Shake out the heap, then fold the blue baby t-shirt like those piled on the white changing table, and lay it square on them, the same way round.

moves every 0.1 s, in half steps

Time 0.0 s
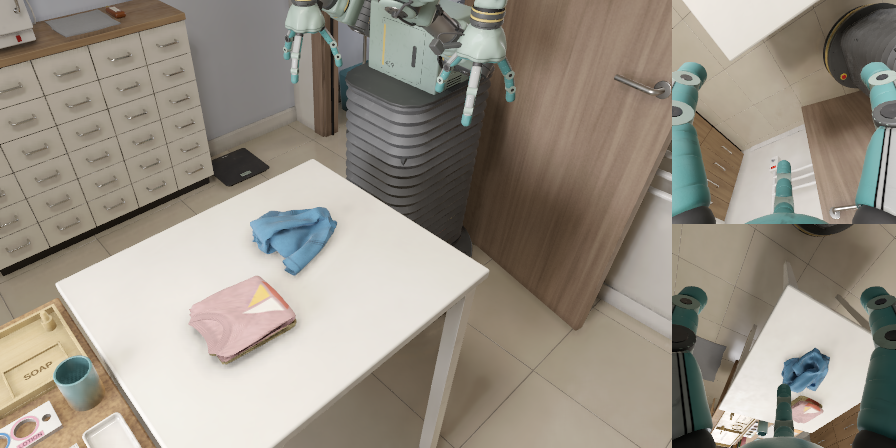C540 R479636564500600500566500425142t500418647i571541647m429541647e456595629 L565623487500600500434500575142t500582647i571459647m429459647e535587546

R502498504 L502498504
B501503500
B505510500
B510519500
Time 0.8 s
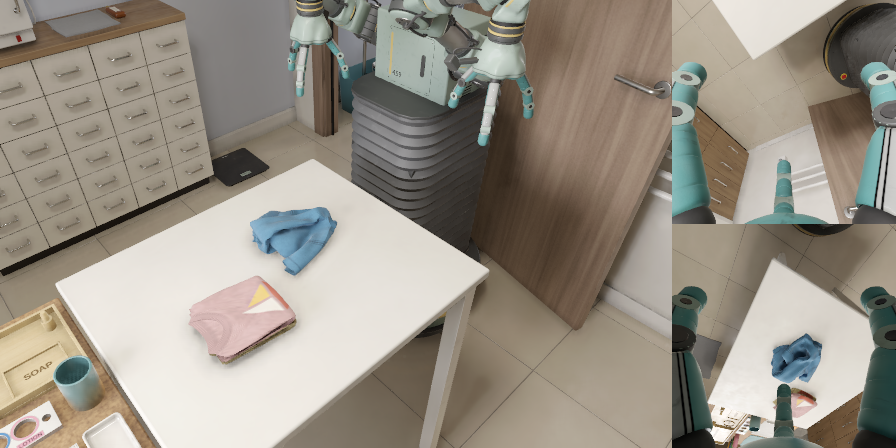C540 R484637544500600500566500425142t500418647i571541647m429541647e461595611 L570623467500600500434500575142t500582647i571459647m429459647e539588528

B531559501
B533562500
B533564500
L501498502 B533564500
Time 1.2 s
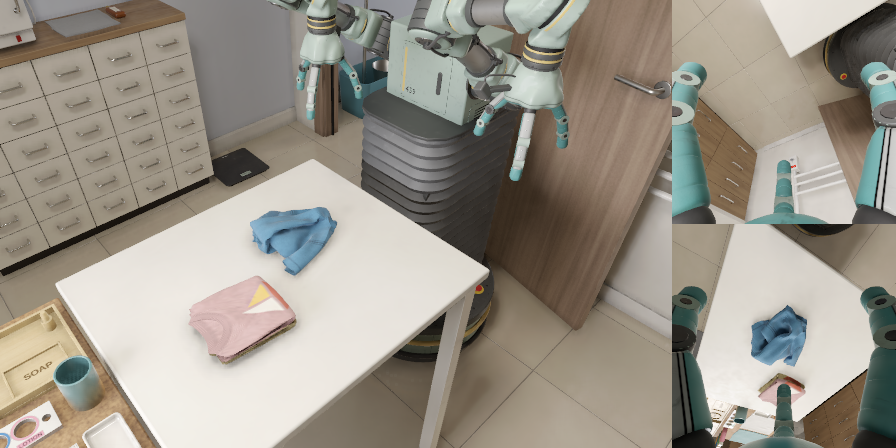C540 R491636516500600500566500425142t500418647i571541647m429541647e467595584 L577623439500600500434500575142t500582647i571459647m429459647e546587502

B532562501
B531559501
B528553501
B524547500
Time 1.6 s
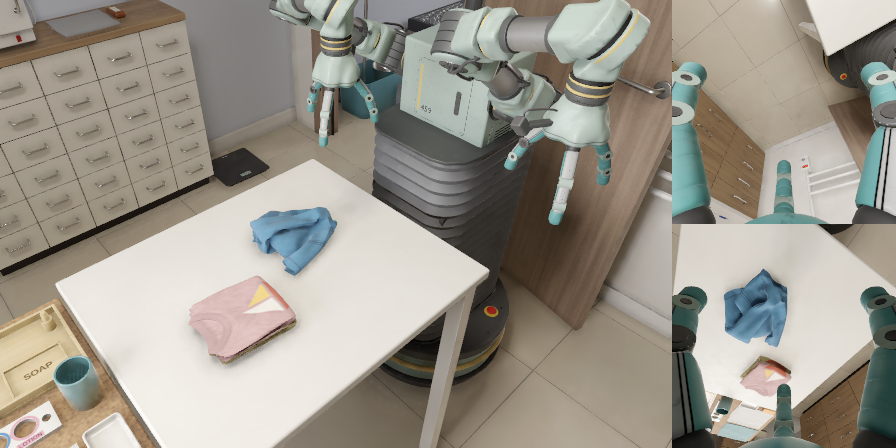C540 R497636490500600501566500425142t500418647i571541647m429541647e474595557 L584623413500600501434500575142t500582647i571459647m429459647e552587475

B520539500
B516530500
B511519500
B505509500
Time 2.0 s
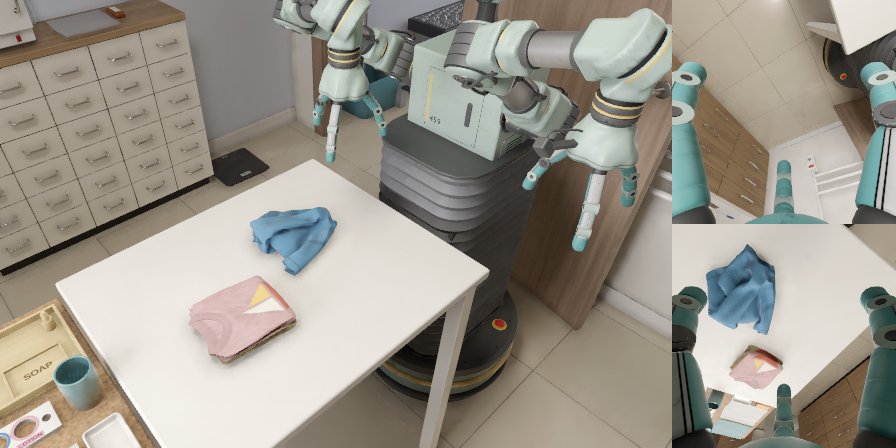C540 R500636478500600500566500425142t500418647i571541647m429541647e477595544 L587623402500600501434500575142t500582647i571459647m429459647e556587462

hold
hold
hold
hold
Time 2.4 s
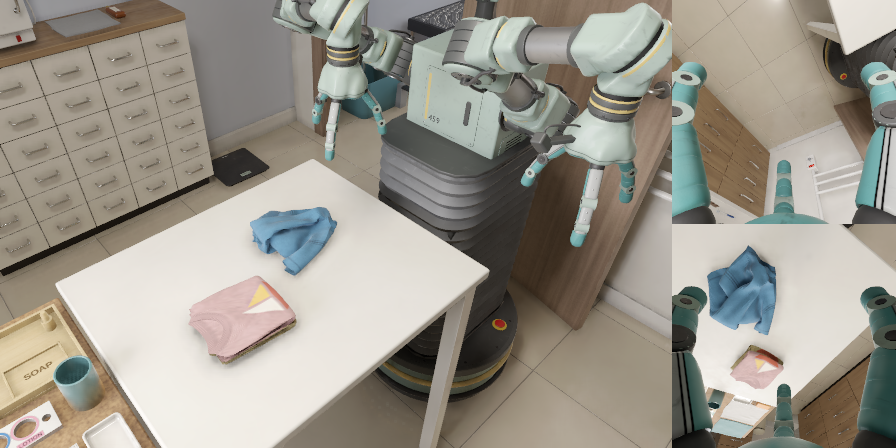C540 R500636479500600500566500425142t500418647i571541647m429541647e477595543 L586622403500600500434500575142t500582647i571459647m429459647e556587461

hold
hold
hold
hold
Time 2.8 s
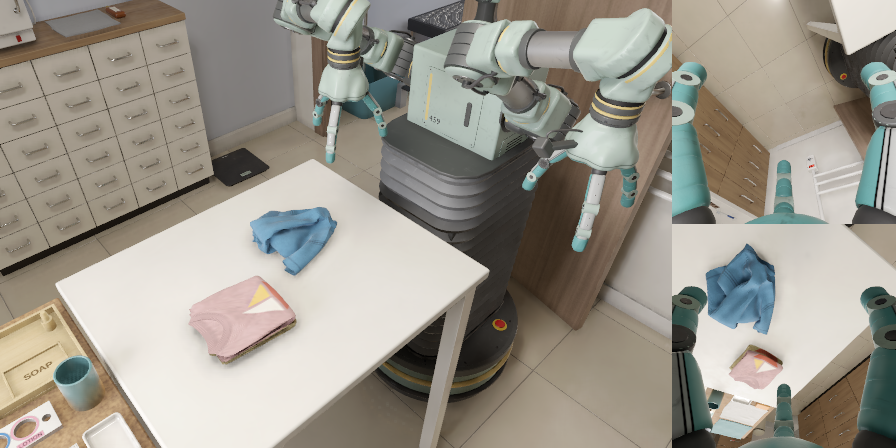C540 R500636478500600500566500425142t500418647i571541647m429541647e478595542 L586623402500600500434500575142t500582647i571459647m429459647e556587460

E499501
E486510
E459527
E429547
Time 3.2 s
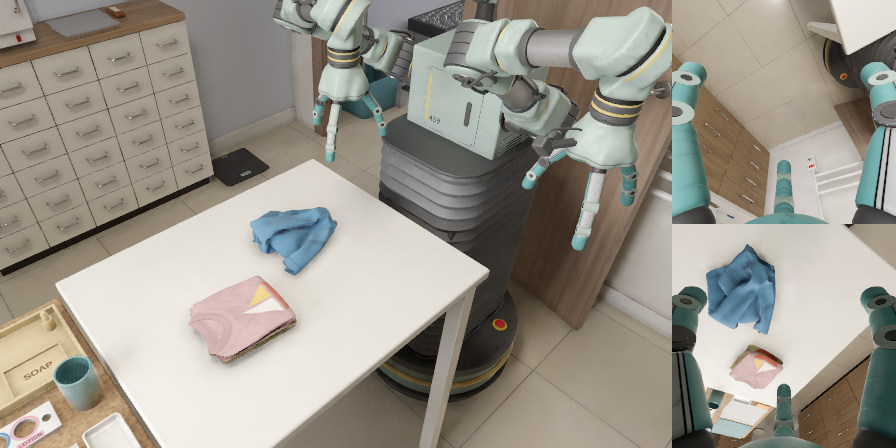C540 R500636478500600500566500425142t500418647i571541647m429541647e477595543 L586623402500600500434500575142t500582647i571459647m429459647e556587461

E412558
E418554
E445537
hold
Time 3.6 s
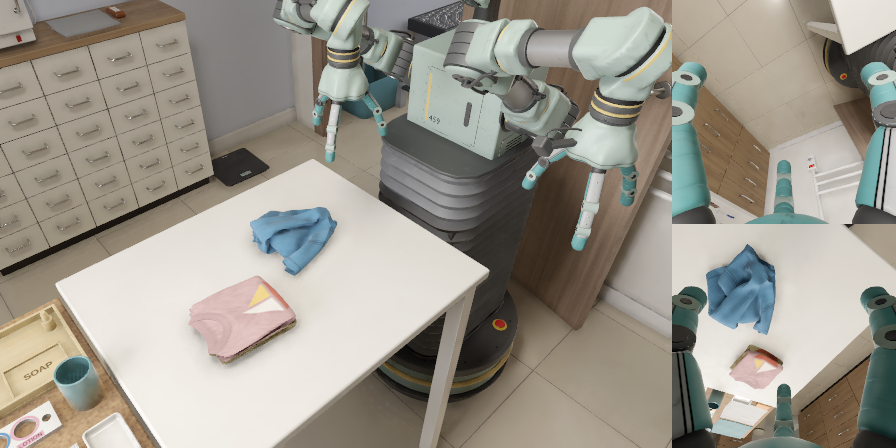C540 R500636479500600500566500425142t500418647i571541647m429541647e477595543 L586623402500600500434500575142t500582647i571459647m429459647e556587461

L500498503
hold
hold
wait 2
R499502504500496500500t500505500i496498500m504498500
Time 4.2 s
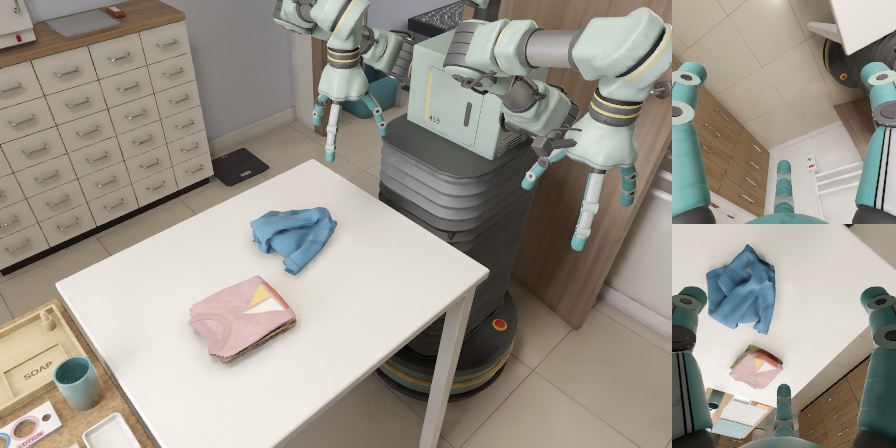C540 R500636478500600500566500425142t500418647i571541647m429541647e477595543 L586623402500600500434500575142t500582647i571459647m429459647e556587461

R497508506500492500500t500512500i490494500m510494500
R493512507500486500500t500511500i490494500m510494500
R492512509497486500500t500509499i491495499m509495499
R492512509497484500500t500506500i491495500m509495500
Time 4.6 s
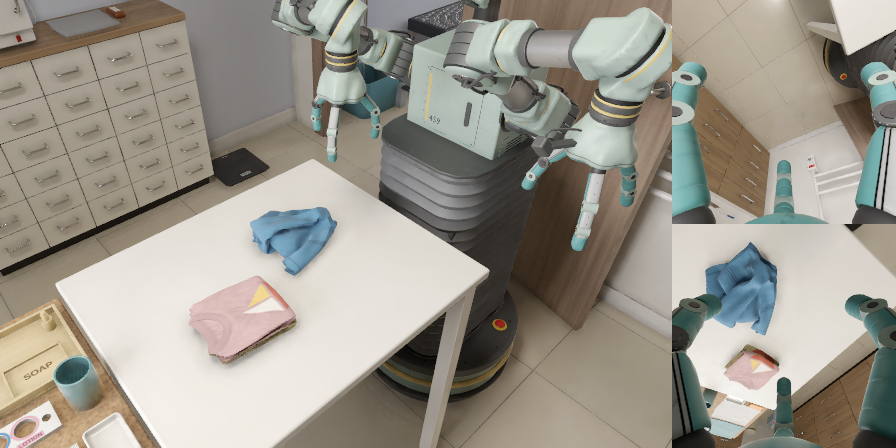C540 R499638479500600500570500429122t500431647i559534647m441534647e476596543 L586623402500600500434500575142t500582647i571459647m429459647e556587461

R493514510497484500500t500505500i490494500m510494500
R493516510500482500500t500506500i490494500m510494500
R492516512500480500500t500507500i490494500m510494500
R489518512500478500500t500508500i490494500m510494500
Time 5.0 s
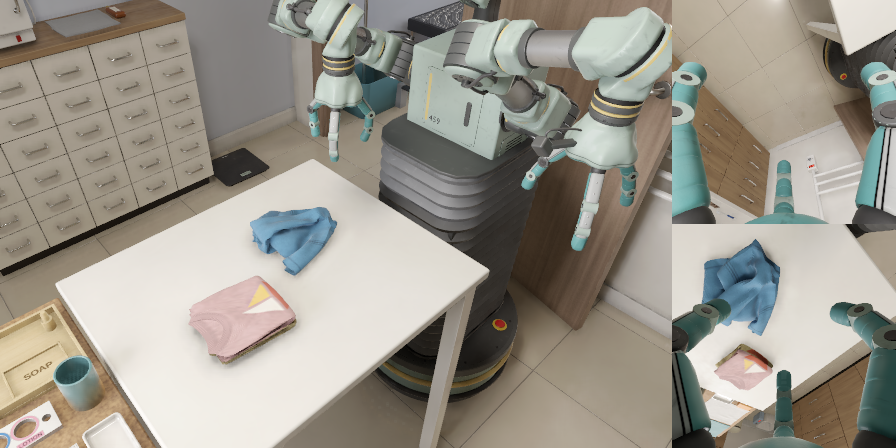C540 R498641480500600499578499437096t500440647i546527647m454527647e474598545 L586623402500600500434500575142t500582647i571459647m429459647e556587461

R489520512497476500500t500508500i490494500m510494500
R488522513497474500500t500508500i490494500m510494500
R488524513497474500500t500508500i490494500m510494500
R486526515499472501500t500509500i489494500m511494500
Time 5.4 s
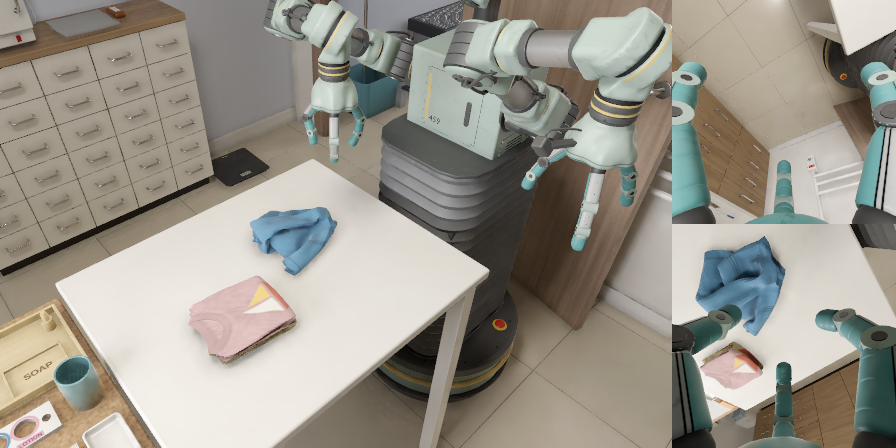C540 R496645482500600498586499449071t500450647i535520647m465520647e471600547 L586623402500600500434500575142t500582647i571459647m429459647e556587461

R486528515499470501500t500511500i489494500m511494500
R485530516499466501500t500512500i490495500m510495500
R482530516497464500500t500512500i495497500m505497500
R482532516497464500500t500512500i497498500m503498500
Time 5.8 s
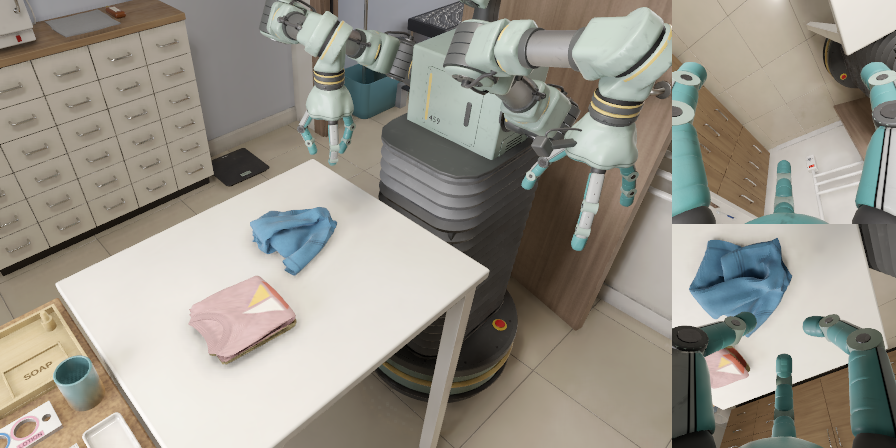C540 R493651484500600497594499467046t500464647i525514647m475514647e468603550 L586623402500600500434500575142t500582647i571459647m429459647e556587461

R482534516497462500500t500502500i496497499m504497499
R482536519499462499500t500509497i486492494m514492494
R481536518497460500500t500503500i499499500m501499500
R481536518497460500500t500509498i493496497m507496497
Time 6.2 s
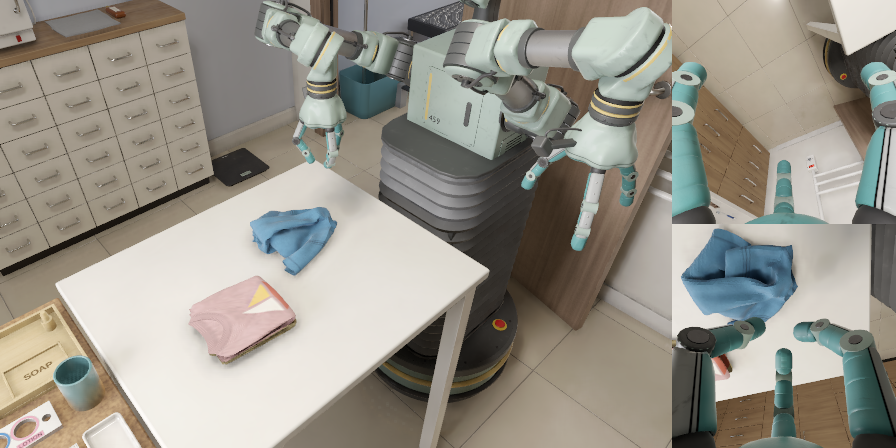C540 R490657487501600496599498488030t500472646i518510645m482510645e465607554 L586623402500600500434500575142t500582647i571459647m429459647e556587461

R481538518497460500500t500500501i507504502m493504502
R481538518497460500500t500500501
R481536518497460500500i506504502m494504502
R481536518497460500500
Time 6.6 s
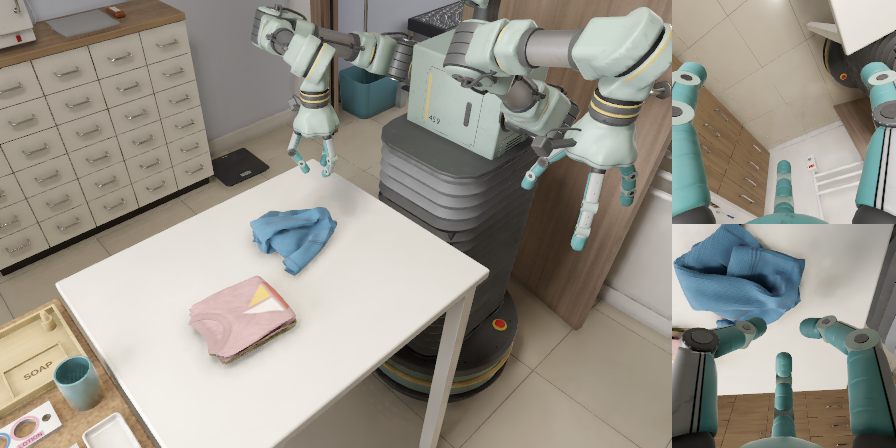C540 R486663489502600495599498512037t500473647i523513646m477513646e461611558 L586623402500600500434500575142t500582647i571459647m429459647e556587461

R481536518499460501500
R484534518499462501500
R485534516497462500500
R485532516497466500500
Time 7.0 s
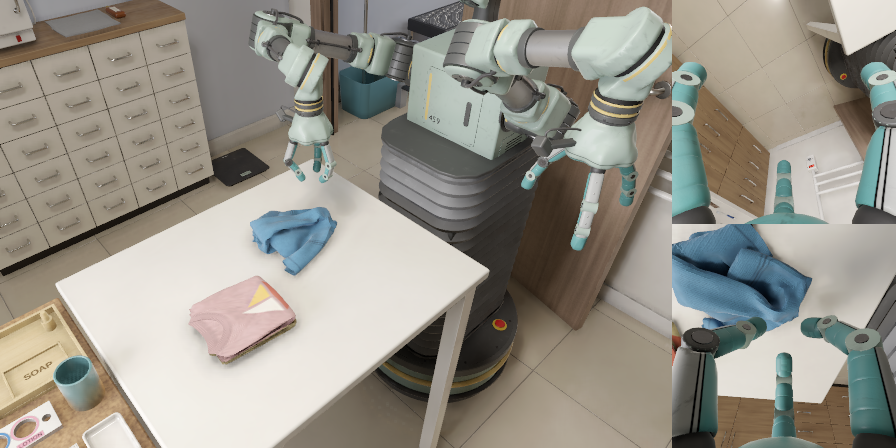C540 R484669492503600495595499531037t500473647i523513646m477513646e459615561 L586623402500600500434500575142t500582647i571459647m429459647e556587461

R484530515497466500500
R485528513499468501500
R485526513497470500500
R488524513497472500500
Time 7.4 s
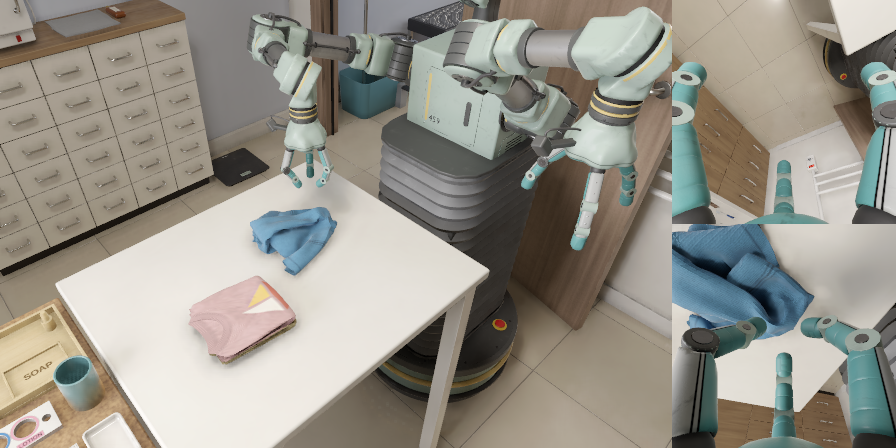C540 R481674494504600494588500548037t500473647i523513646m477513646e457618564 L586623402500600500434500575142t500582647i571459647m429459647e556587461

R489522512497476500500
R490520510499478501500
R490518510500478500500
R492516509500480500500
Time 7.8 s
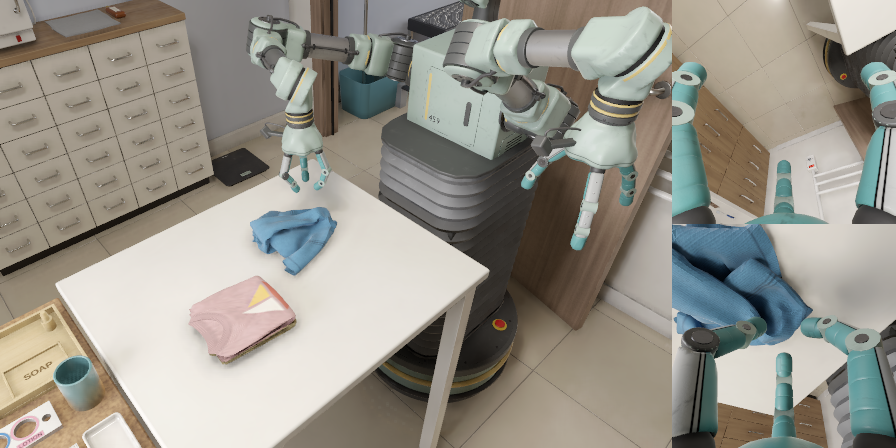C540 R479678496505600494579500561037t500473647i523513646m477513646e456620566 L586623402500600500434500575142t500582647i571459647m429459647e556587461

R492516509500482500500
R493514507499484501500
R493512507499484501500
R493512507497484500500
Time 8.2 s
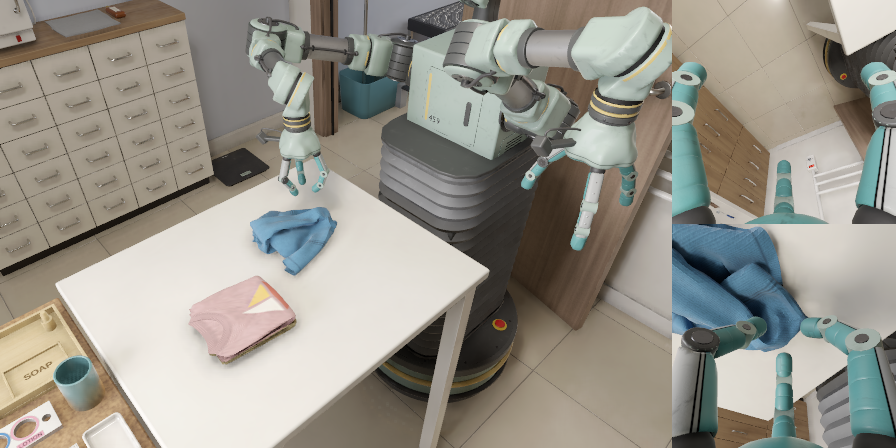C540 R478681497505600494573501568037t500473647i523513646m477513646e455622568 L586623402500600500434500575142t500582647i571459647m429459647e556587461

R493510507499486499500
R497508506
hold
hold
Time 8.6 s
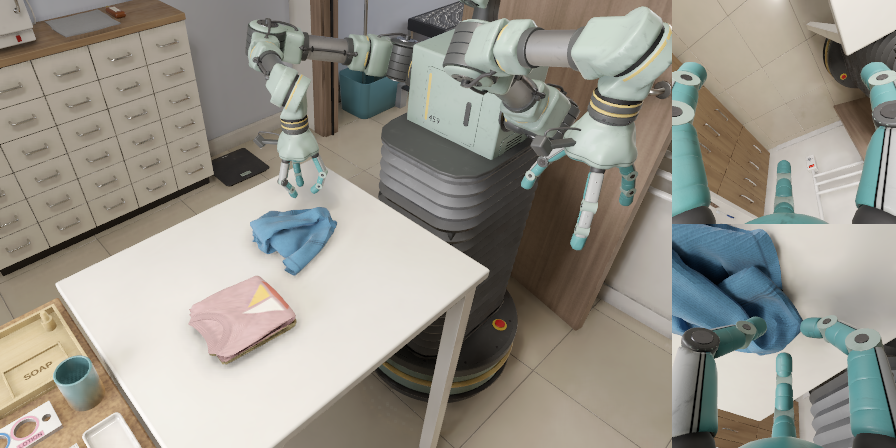C540 R477683497506600493569501572037t500473647i523513646m477513646e455623569 L586623402500600500434500575142t500582647i571459647m429459647e556587461

hold
hold
hold
R501496501
R503494503
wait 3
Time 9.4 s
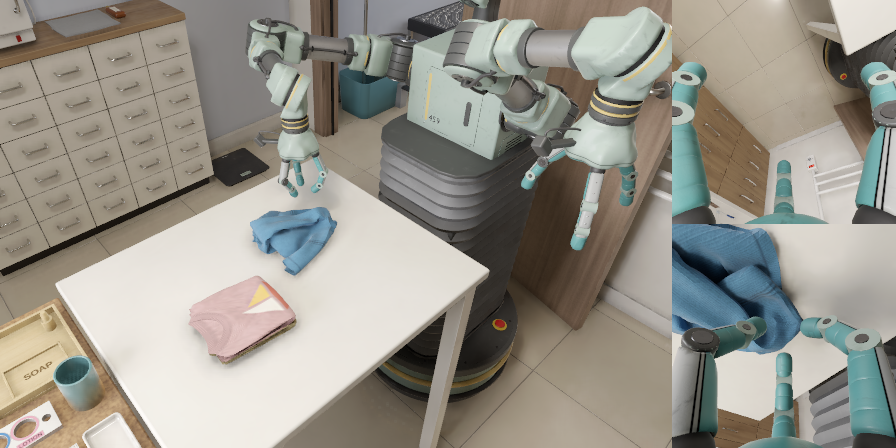C540 R477682497506600493569501572037t500473647i523513646m477513646e455623569 L586623402500600500434500575142t500582647i571459647m429459647e556587461

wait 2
L503498500
L506496497497498500500
L510494493494496500500
L512492490492496500500e501510487
L515490484490494502500e501514484
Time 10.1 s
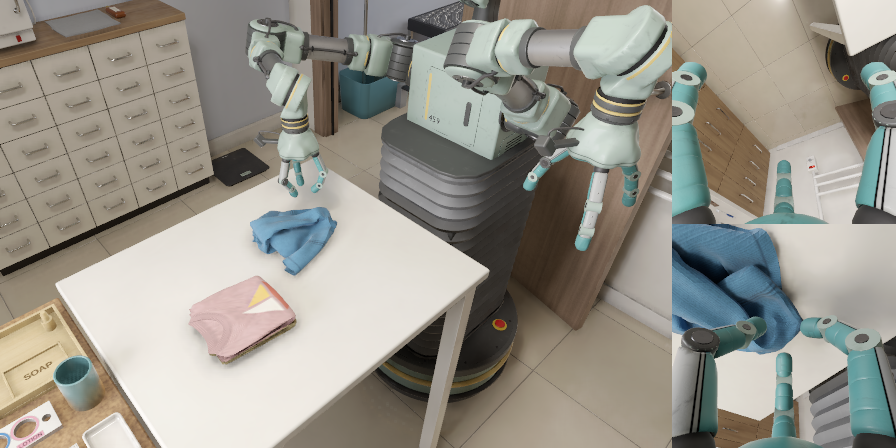C540 R477682497506600493569501572037t500473647i523513646m477513646e455623569 L587622401500600498433501574142t500582647i571459647m429459647e556588460

L518488481487494502500e501518479
L519484477486492500500e502520477
L522480474482490499500e501522476
L526476469479490499500e502524474
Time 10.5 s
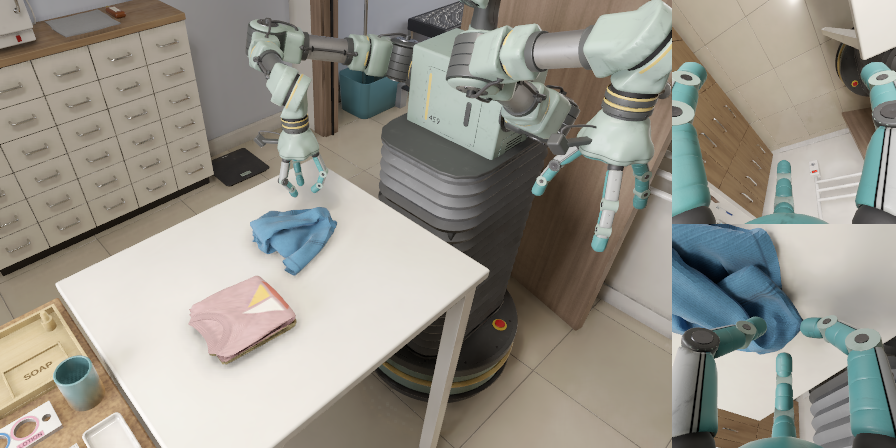C540 R477682497506600493569501572037t500473647i523513646m477513646e455623569 L589620397500600490430507571142t500582647i571459647m429459647e557590457

L529472467476490497500e502526472
L529468464474492495500e502530469
L529464464471492492500e502532469
L527458462467492491500e502538466
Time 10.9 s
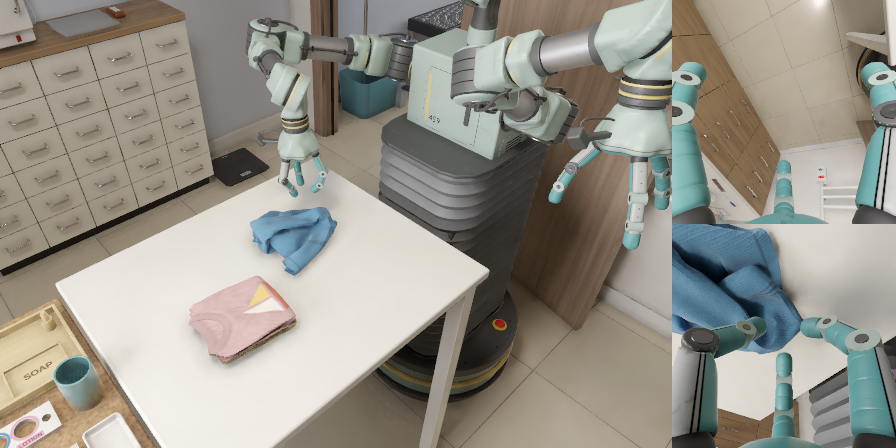C540 R477682497506600493569501572037t500473647i523513646m477513646e455623569 L594615390503597476426518565142t500582647i571459647m429459647e557594452

L526452461466494490500e502542466
L523446461464496486500e504544463
L519442463463498481500e504546463
L513438463463500479500e504550463
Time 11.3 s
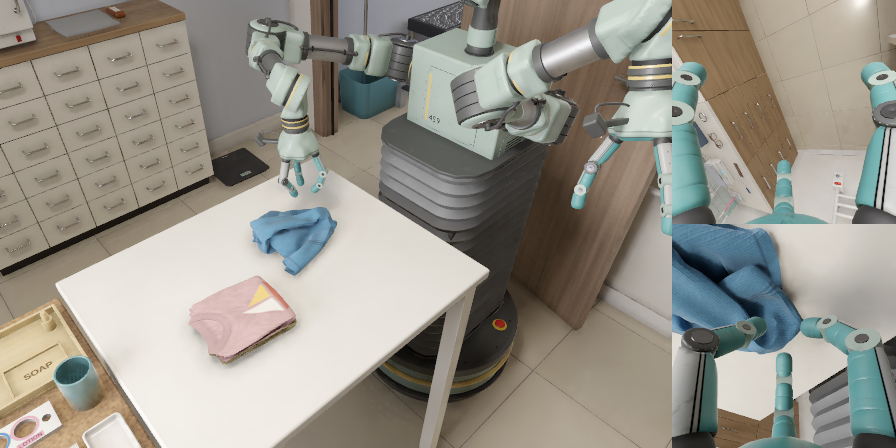C540 R477682497506600493569501572037t500473647i523513646m477513646e455623569 L598607382510590458426535558142t500582647i571459647m429459647e558601446

L503434465461504474500e504554463
L492430465462508470500e507556463
L478432468464512466500e507562463
L464434469465514462500e510562463
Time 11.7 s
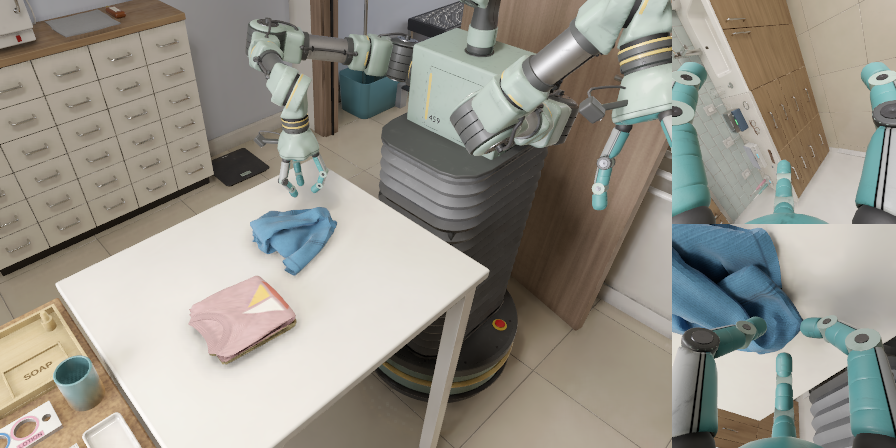C540 R477682497506600493569501572037t500473647i523513646m477513646e455623569 L597596376521576439435558550142t500582647i571459647m429459647e559609440

L448440471466518457500e507566466
L431448471469522452500e510568466
L414458475471526449500e512570467
L399472476477530446500e516570468
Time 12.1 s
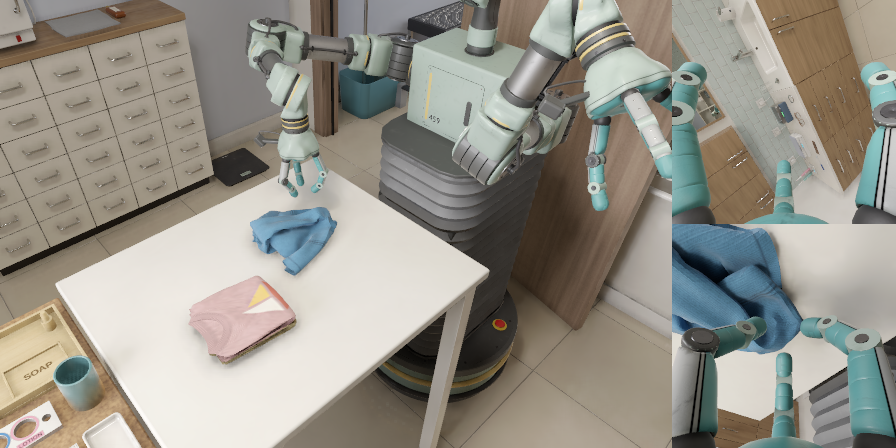C540 R477682497506600493569501572037t500473647i523513646m477513646e455623569 L587586370531556423459581542142t500582647i571459647m429459647e560619434

L383490476481534441500e522574468
L369506479487540438500e522566471
L352508482489552432500e523556475
L340500493492566432500e525532479
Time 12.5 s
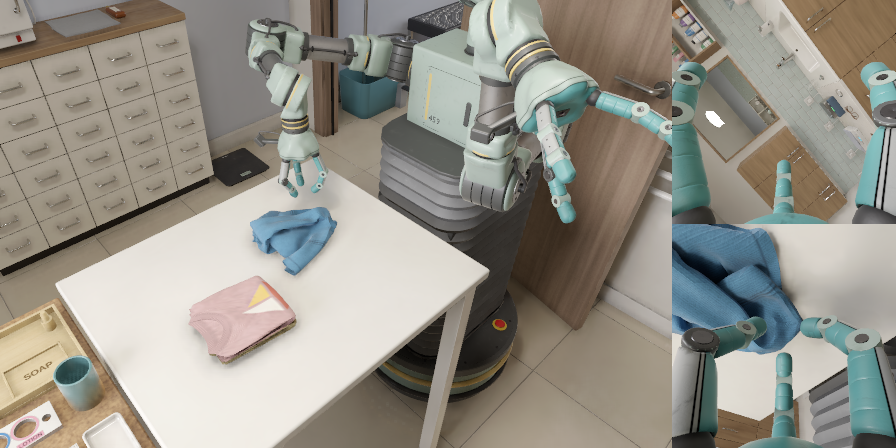C540 R477682497506600493569500572037t500473647i523513646m477513646e455623569 L566585367529537412498592538142t500582647i571459647m429459647e564630430

L335492507493576431500e524512484
L335490524495578429500e524496486
L343496542496572425500e520484491
L357504553496560422500e517470494
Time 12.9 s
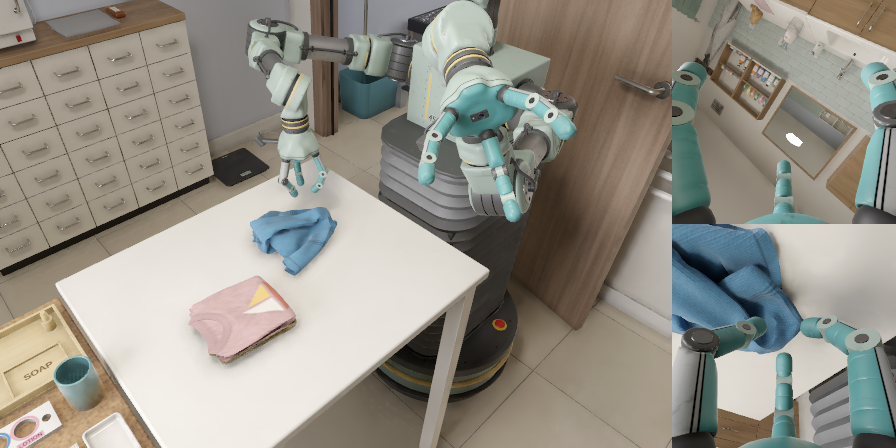C540 R477682497506600493569501572037t500473647i523513646m477513646e455623569 L538585369503527404549584525142t500582647i571459647m429459647e567631427

L376516556497550421500e514464497
L396528553499540422500e511464500
L412544547503534423500e510466501
L429554541505530425500e514466500
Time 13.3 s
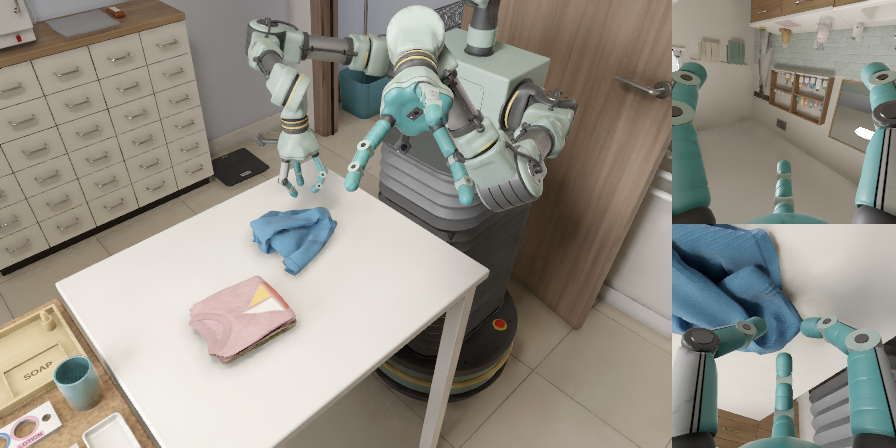C540 R477682498506600493569500572037t500473647i523513646m477513646e455623569 L518589378491527404585553506142t500582647i571459647m429459647e569626427

L444564533506526426500e511468500
L460572525508522428500e511470500
L472576518510518430500e514476500
L486578512512514432500e510474501
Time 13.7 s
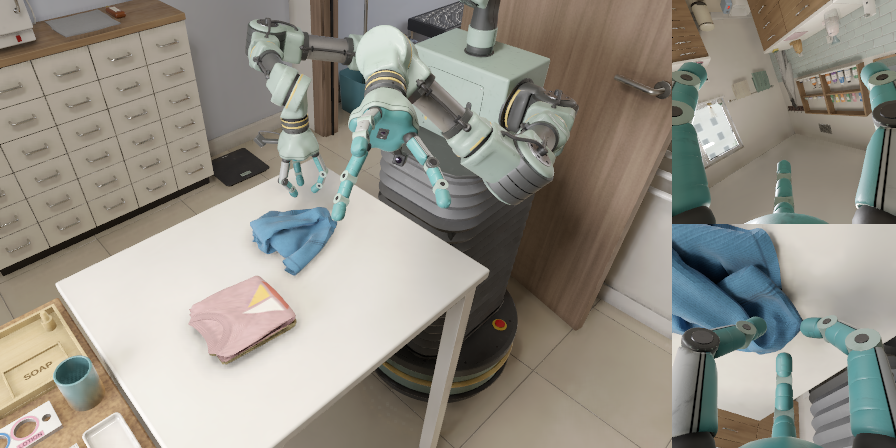C540 R477682497506600493569501572037t500473647i523513646m477513646e455623569 L509601383491533406599513495142t500582647i571459647m429459647e571622427

L497578509513510436500e510476501
L506576505515508440500e510480501
L516572501517506444500e510482501
L524568498515504449500e511484500
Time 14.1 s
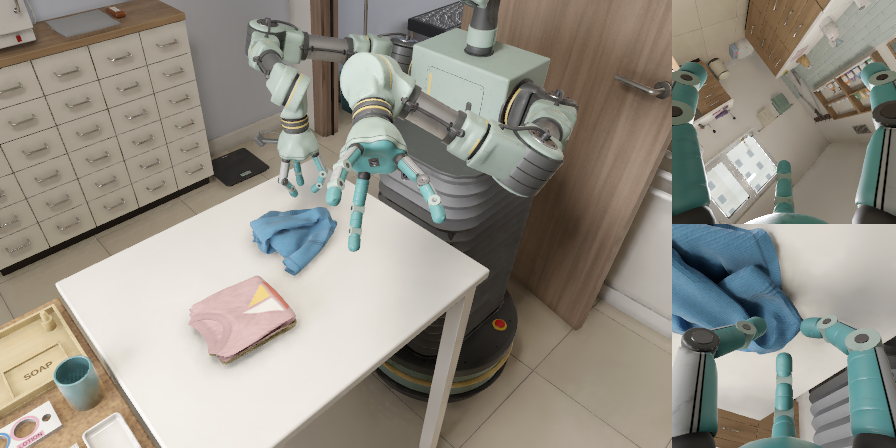C540 R477682497506600493569501572037t500473647i523513646m477513646e455623569 L509613383498540408598482490142t500582647i571459647m429459647e574618427

L528564496515502451500e507486501
L531556496514500456500e504490501
L534550496514500461500e506492500
L534544496513498466500e506496500
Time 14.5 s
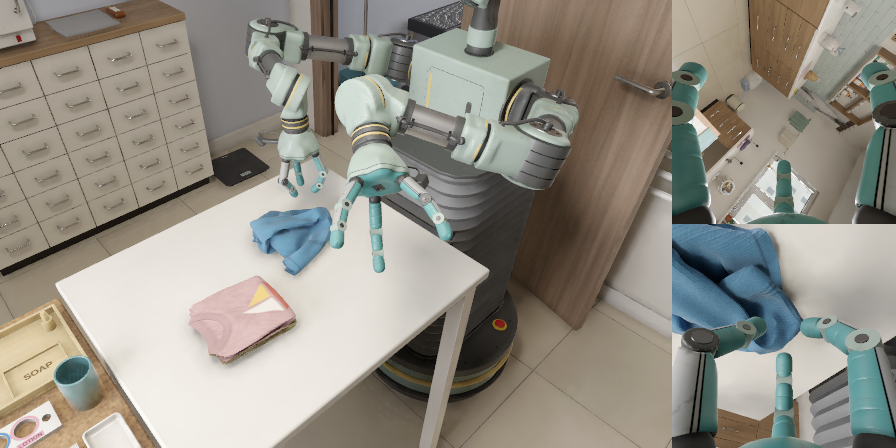C540 R477682497506600493569501572037t500473647i523513646m477513646e455623569 L514624382509546412589456487142t500582647i571459647m429459647e576615426

L534538496515498470500e503496500
L531532496512498473500e500498500
L528524496509498478500e500498500
L524520498508498483500
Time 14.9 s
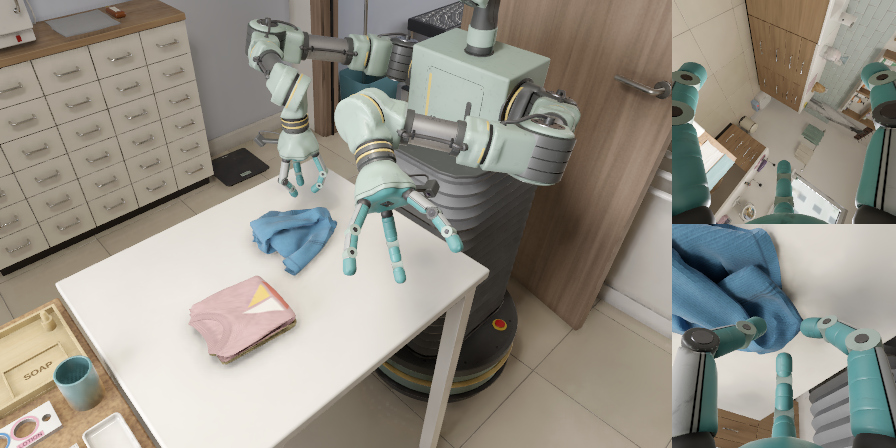C540 R477682497506600493569501572037t500473647i523513646m477513646e455623569 L519631381519550415580442484142t500582647i571459647m429459647e578613426

L520516499507498487500
L516510501505498491500
hold
hold
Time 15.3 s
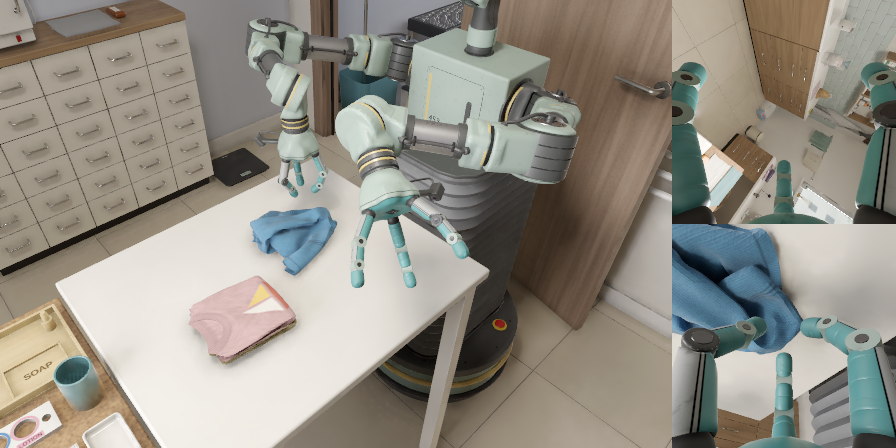C540 R477682497506600493569500572037t500473647i523513646m477513646e455623569 L522634380523551417576437483142t500582647i571459647m429459647e578613426

hold
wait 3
L503494506
L504494507
hold
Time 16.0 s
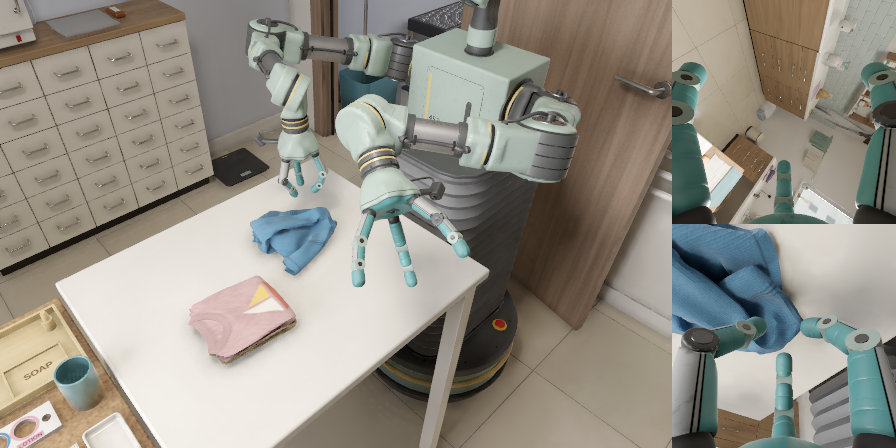C540 R477682497506600493569501572037t500473647i523513646m477513646e455623569 L522633380524551417575437483142t500582647i571459647m429459647e578612426

hold
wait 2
L503498503501500499500
L502502504503502497500
L502508507508506494500
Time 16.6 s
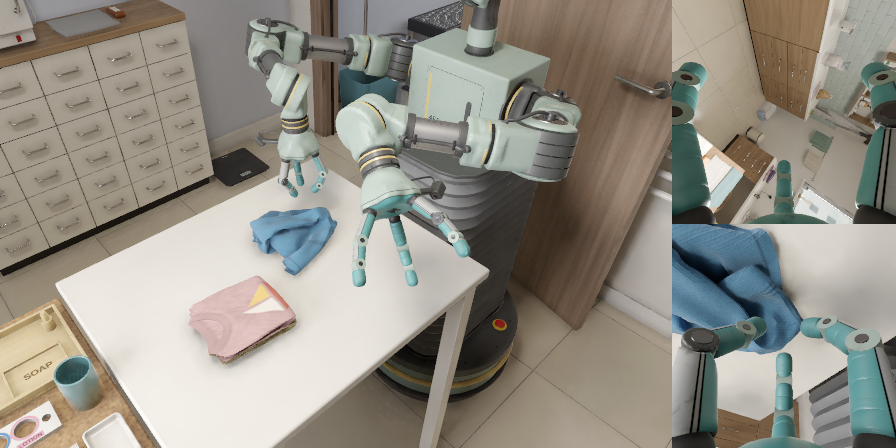C540 R477682497506600493569501572037t500473647i523513646m477513646e455623569 L522634380524551417575436482142t500582647i571459647m429459647e578612426

L499516510512512490500e499508499
L498522514519518485500e500508497
L496528519525524479500e503508497
L495534526530530476500e505510494
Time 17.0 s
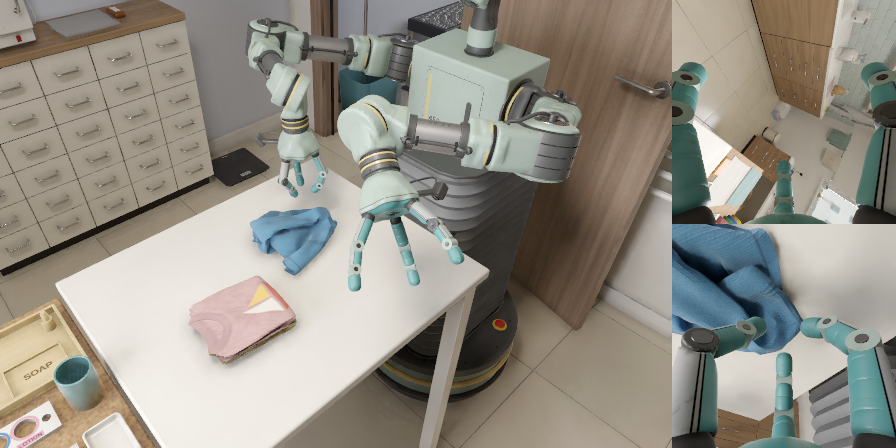C540 R477682497506600493569500572037t500473647i523513646m477513646e455623569 L522637382521557420568433470142t500582647i571459647m429459647e579612426

L494542530536536473500e507512493
L493546534540542472500e508514491
L491548538543548472500e511514491
L490550546544556470500e511514491
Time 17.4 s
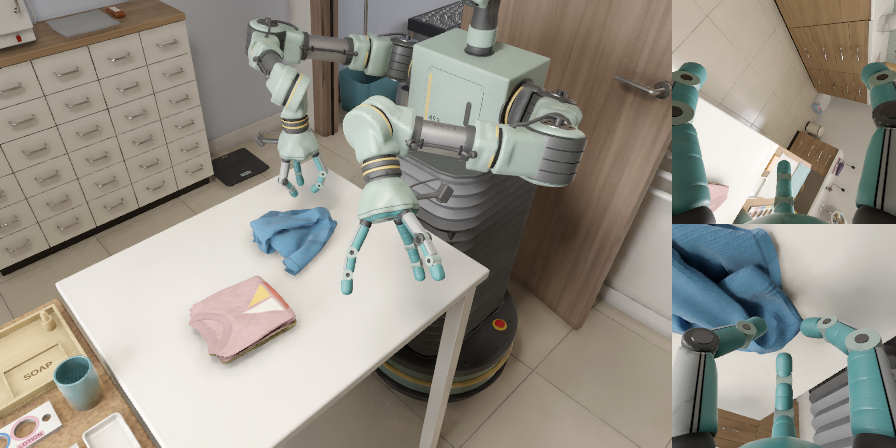C540 R477682497506600493569501572037t500473647i523513646m477513646e455623569 L520645387515570430547433443142t500582647i571459647m429459647e581613425

L488548551544562470500e514514491
L488546557546566472500e514514491
L486544561543570475500e511514491
L487542564543574477500e515518490
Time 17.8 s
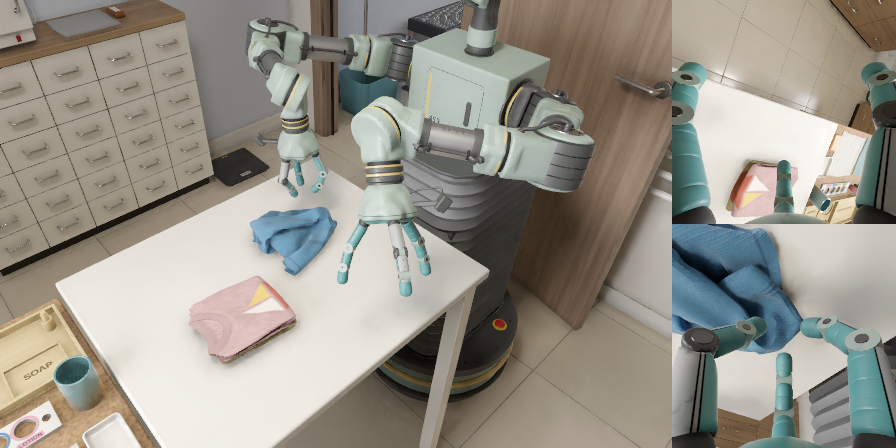C540 R477682497506600493569501572037t500473647i523513646m477513646e455623569 L518654397505584446510446417142t500582647i571459647m429459647e584615423

L488536565539576482500e515516490
L488530565538576486500e514514491
L489524567535574489500e512512493
L489520567531572493500e512512493
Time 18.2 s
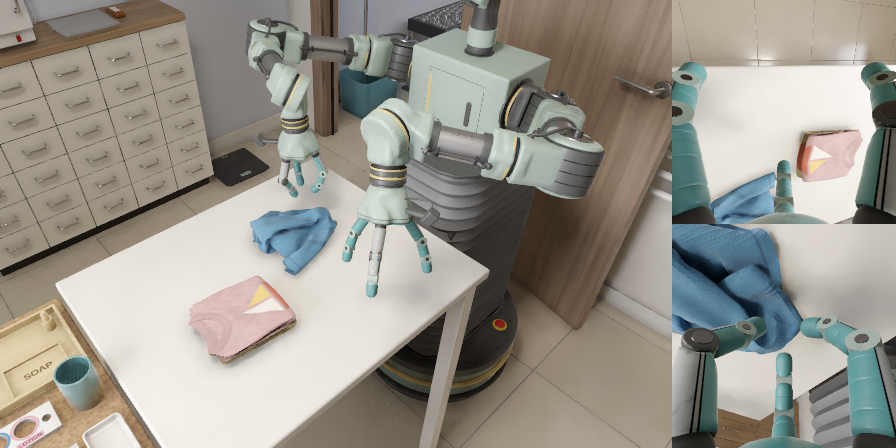C540 R477682497506600493569501572037t500473647i523513646m477513646e455623569 L515660406496593463472463411142t500582647i571459647m429459647e588616421

L491514563527568495500e511510494
L491510560523564499500e511510494
L492506553520558502500e508512494
L494504547519550504500e507508496
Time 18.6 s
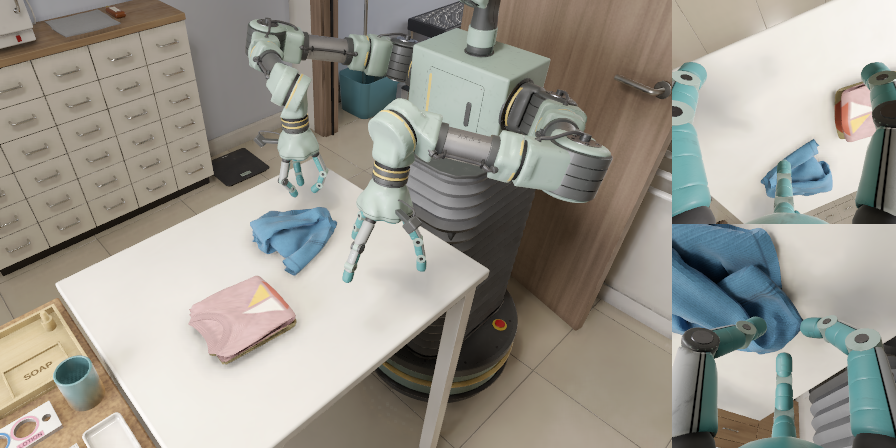C540 R477682497506600493569501572037t500473647i523513646m477513646e455623569 L513663418487598482436478426142t500582647i571459647m429459647e590617420

L496502540516542504500e506506497
L497500533511534505500e503508497
L498498526507526504500e500510497
L499496518506518503500e499508499
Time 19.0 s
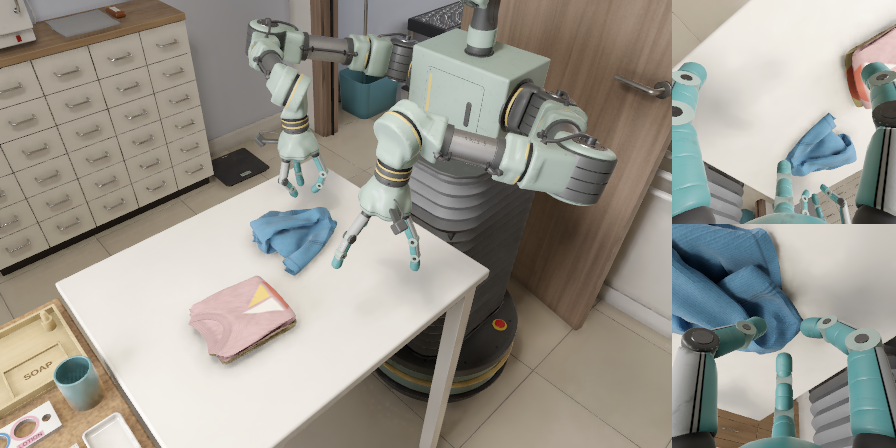C540 R477682497506600493569500572037t500473647i523513646m477513646e455623569 L513664424483598492423481439142t500582647i571459647m429459647e592618419

hold
hold
L501498501
hold
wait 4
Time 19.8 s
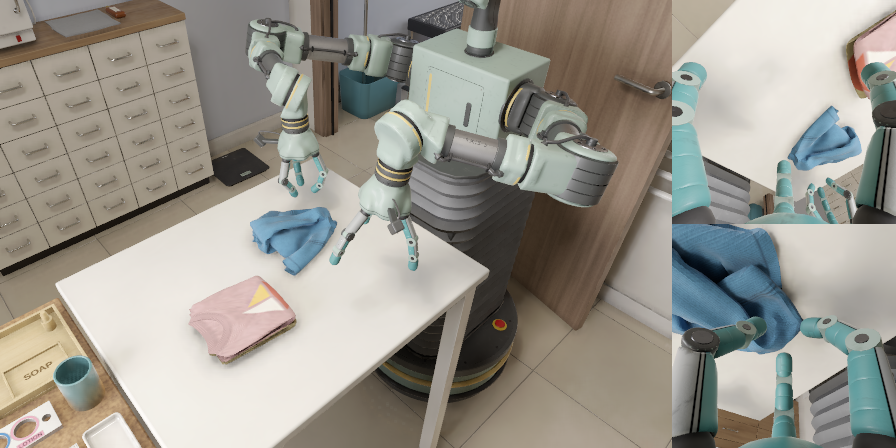C540 R477682497506600493569501572037t500473647i523513646m477513646e455623569 L512664425482598495420482443142t500582647i571459647m429459647e592619419

L500498500
hold
hold
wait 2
R501498501500498500500 L500496506t500493500i494503500m506503500
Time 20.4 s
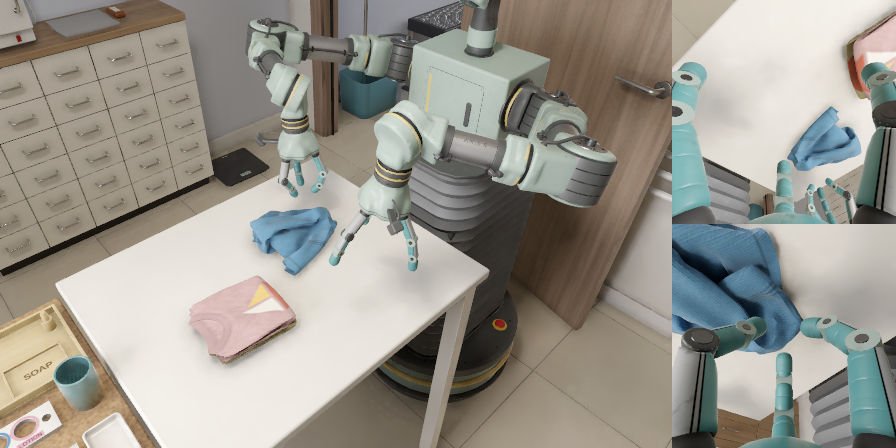C540 R477682497506600493569501572037t500473647i523513646m477513646e455623569 L512664425482598495420482443142t500582647i571459647m429459647e592619419

L499496510t500488500i489506500m511506500
R501498501500496500500 L496496513t500489500i490506500m510506500
L496498516501500499500t500491500i491506500m509506500
R501498501499496501500 L496498516t500494500i491506500m509506500
